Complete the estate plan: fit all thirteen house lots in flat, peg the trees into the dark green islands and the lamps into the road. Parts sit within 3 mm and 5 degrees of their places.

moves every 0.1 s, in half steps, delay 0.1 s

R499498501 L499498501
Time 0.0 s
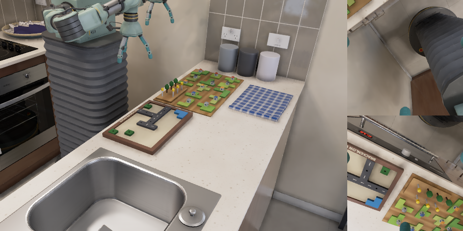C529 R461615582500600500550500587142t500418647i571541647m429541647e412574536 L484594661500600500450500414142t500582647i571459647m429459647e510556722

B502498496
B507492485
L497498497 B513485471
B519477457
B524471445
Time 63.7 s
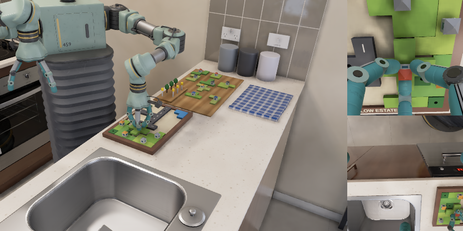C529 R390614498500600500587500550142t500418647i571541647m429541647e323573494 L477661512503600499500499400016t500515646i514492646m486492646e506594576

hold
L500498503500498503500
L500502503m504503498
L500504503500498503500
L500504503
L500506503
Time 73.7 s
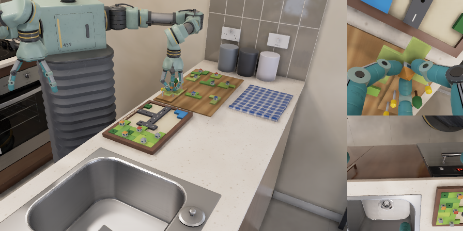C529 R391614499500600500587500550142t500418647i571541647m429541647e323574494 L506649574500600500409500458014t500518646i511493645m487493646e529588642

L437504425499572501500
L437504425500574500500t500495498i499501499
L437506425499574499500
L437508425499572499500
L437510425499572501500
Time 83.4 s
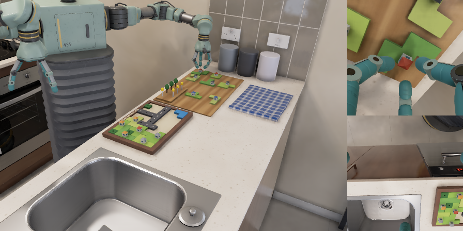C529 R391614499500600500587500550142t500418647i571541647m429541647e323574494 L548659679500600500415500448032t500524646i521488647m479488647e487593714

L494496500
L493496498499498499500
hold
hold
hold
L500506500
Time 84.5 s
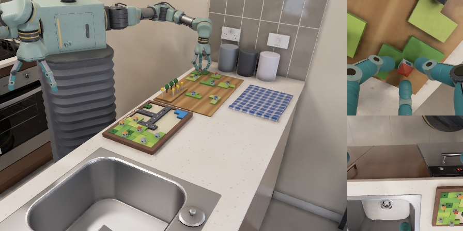C529 R391614499500600500587500550142t500418647i571541647m429541647e323574494 L548664679500600500415500448026t500521646i519489647m482489647e487595713

Lt500496500i496503500m505503500
Lt500496500i496503500m505503500
L497498500t500496500i496502500
Lt500498499i496502498m504503498
Lt500496497i494503496m506505495
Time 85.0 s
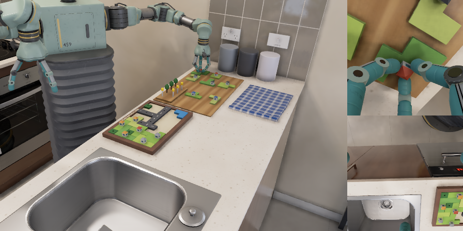C529 R391614499500600500587500550142t500418647i571541647m429541647e323574494 L548665679500600500415500448017t500517647i514492647m486491647e487595713

Li495502497
Lt500495498m506505497
L499494501i498501500m505504499
L497476500t500496499
L496458498m505504498e499490501
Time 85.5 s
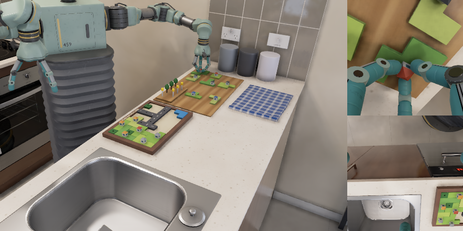C529 R391614499500600500587500550142t500418647i571541647m429541647e323574494 L549664679500600500415500448015t500516646i513493646m487492647e487594713

L492448488i497502499
L487446474
L479454441
L470460411e529490482
L460468379501500501500e541498474
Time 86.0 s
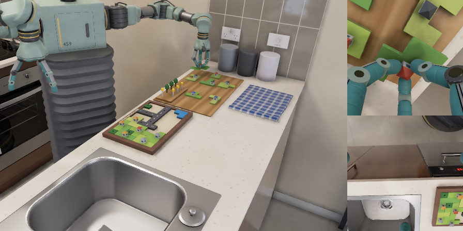C529 R391614499500600500587500550142t500418647i571541647m429541647e323574494 L545654670500600500415500448015t500517646i513493646m487492647e489591713

L454474363e554504461
L450478353m505505497e566506448
L449482352e575504434
L449486352e580498424
L449490352e585494409
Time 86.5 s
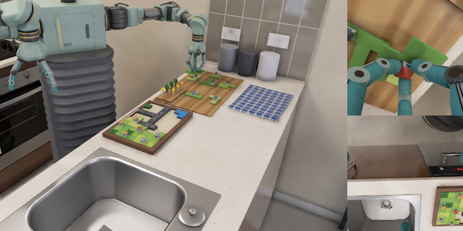C529 R391614499500600500587500550142t500418647i571541647m429541647e323574494 L535650638500600501415500448015t500517646i513493646m487492647e503592701

L449490352499498501500
L450492350
L449494349
L447496350
L447496350t500495499m505506497
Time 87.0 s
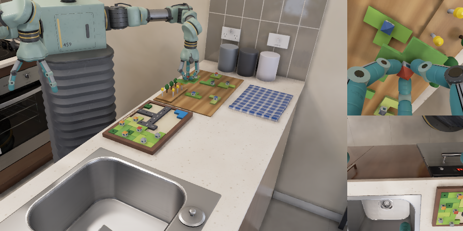C529 R391614499500600500587500550142t500418647i571541647m429541647e323574494 L525649608500600501415500447015t500517646i513493646m487492647e518589681

L449498352t500494498m506507496
L449500352i496503498
L449500352i497502498m506506496e527484334
L447502350t500495498i498501499m505506497e515488332
L449504349t500496498m504505497e502494333
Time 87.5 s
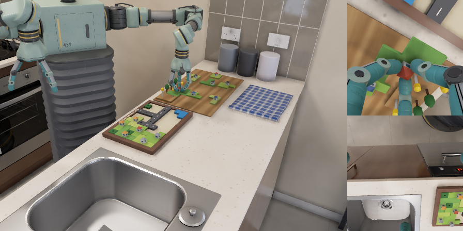C529 R391614499500600500587500550142t500418647i571541647m429541647e323574494 L513650572499600501415500447015t500517647i513494646m487492647e529583640

L450506350499498501500e489502337
L449508352t500495498m505506497e476502340
L449510355t500494498e466510347
L453512359t500495498i499501500m505505497
L455514371t500494498i498501499m506506497
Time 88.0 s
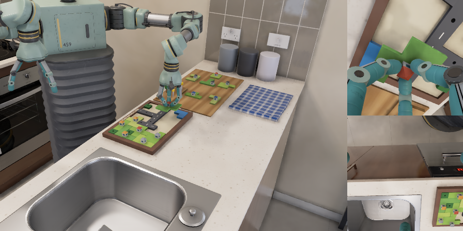C529 R391614498500600500587500550142t500418647i571541647m429541647e323573494 L502652539498600501416499446015t500516647i513493646m486492647e524584605

L460518385t500494497i497502498m506506496
L468520405t500493497i496503498m507507496
L475522428t500494497
L485526457t500496498i499501500m505505497
L492528480
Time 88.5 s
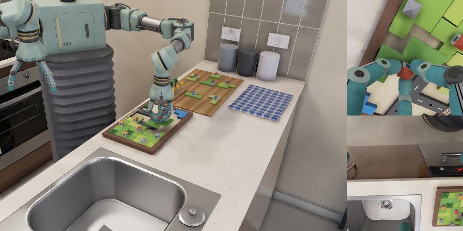C529 R390614498500600500587500550142t500418647i571541647m429541647e323573494 L495658518499600501416499446015t500516646i513493646m487492647e514588586

L499520496
Lt500495498
L500500503
hold
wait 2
L500498503
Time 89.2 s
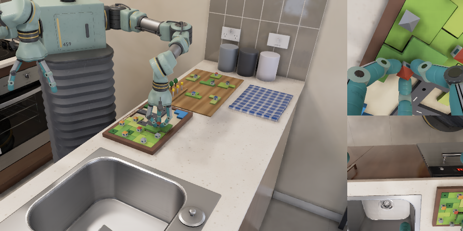C529 R390614498500600500587500550142t500418647i571541647m429541647e323573494 L495660517499600500416499446015t500517646i513493646m487492647e513590585

L501498504
hold
hold
L498498504
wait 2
L500498503499500499500
L498500504497500497500
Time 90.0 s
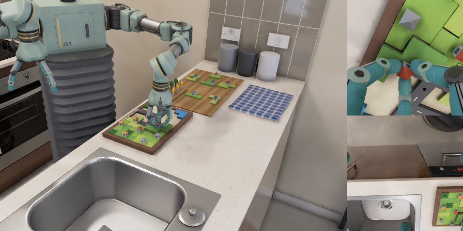C529 R391614498500600500587500550142t500418647i571541647m429541647e323573494 L495661517499600500416499446015t500517646i513493646m487492647e514590585

L498502504
L498504504497500497500
L500506503
L500508503
L500510503
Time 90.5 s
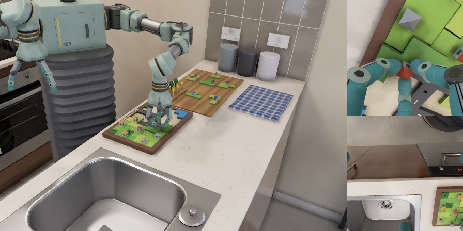C529 R391614499500600500587500550142t500418647i571541647m429541647e323573494 L495662518501600499416500446015t500517646i513493646m487492647e514591586

L500510503
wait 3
Lt500497499i499500500m502503499
Lt500499500i499500500m500501500
Lt500502500i501499500m499499500
Lt500503500i503499500m498499500
Lt500504500i504498500m497498500
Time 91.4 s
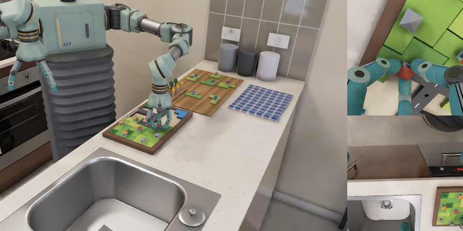C529 R391614498500600500587500550142t500418647i571541647m429541647e323573494 L495664518501600499416500446018t500518647i513493647m486491647e514591586

Lt500506500i507496500m493497500
Lt500504500m493496500
Li504497500m494497500
Lm498499500
hold
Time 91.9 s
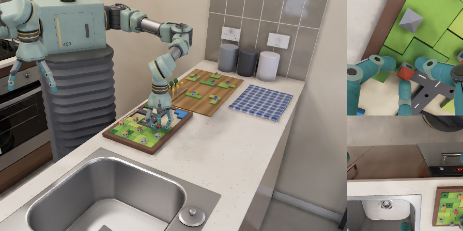C529 R391614498500600500587500550142t500418647i571541647m429541647e323573494 L495664518501600499416500446032t500524647i521488647m478487647e514591586

Lm501501500
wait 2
L500480503
L500462506
L505450523
L512452549
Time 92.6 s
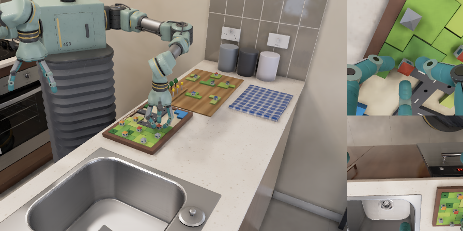C529 R391614498500600500587500550142t500418647i571541647m429541647e323573494 L495659519501600498415500447032t500524647i521488647m479488647e515588587

L524458583
L533464611
L542470632
L544474644501500501500
L546480648
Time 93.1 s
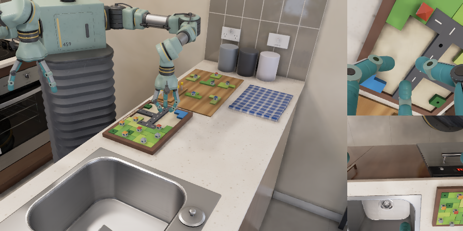C529 R391614499500600500587500550142t500418647i571541647m429541647e323573494 L503652542501600498416500446032t500524647i521488647m479488647e525583609

L543484648
L543488648
L543490648
L543494648503502500500
L543494648
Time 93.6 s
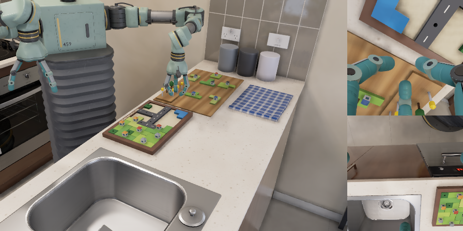C529 R391614499500600500587500550142t500418647i571541647m429541647e323573494 L514649574500600498415499447032t500524647i521488647m479488647e529583644

L543496648
L543498648
L543500648
L543500648
L543502648e429532627
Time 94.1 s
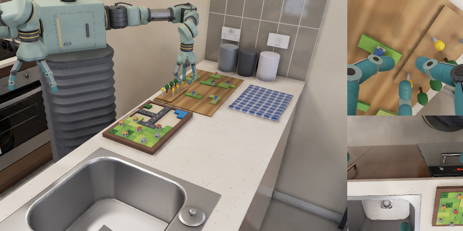C529 R391614499500600500587500550142t500418647i571541647m429541647e323573494 L523650604500600499415499447032t500524647i521488647m479488647e523586672

L543504648e424532615
L541508646e420526605
L542510643e421518591
L538512633e429510573
L535514622
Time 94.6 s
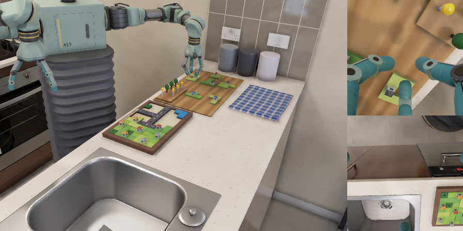C529 R391614499500600500587500550142t500418647i571541647m429541647e323574494 L534652639500600499415499447032t500524647i521488647m479488647e502593702

L529518603
L523522585
L514526557
L508528536
L504520516
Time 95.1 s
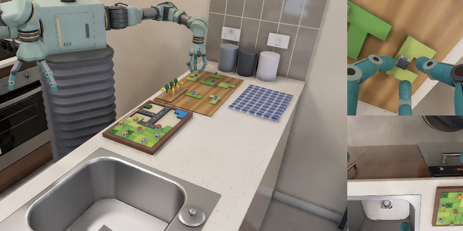C529 R391614499500600500587500550142t500418647i571541647m429541647e323574494 L539657655500600499415500447032t500524647i521488647m479488647e494593709

hold
hold
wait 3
L494496500
hold
hold
